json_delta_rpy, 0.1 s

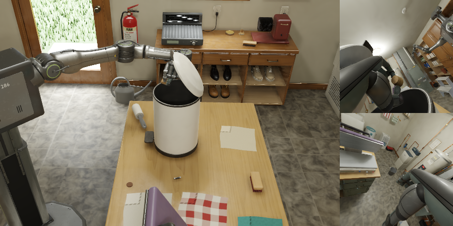R 689 -494 1487, 0 0 -100, 100 0 0, 114, tips 18 -13 147, 25 124 148, 5 125 149, -15 125 145, -33 123 122. L 421 696 1306, 31 -75 -58, -30 50 -81, 11, tips 20 -36 129, 21 -75 129, 7 -53 75, -12 -52 67, -26 -49 60. Camera 1510 -323 2253, -57 55 -60, 69 72 1

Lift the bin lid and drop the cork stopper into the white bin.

{"left": {"grip": 0.00}}
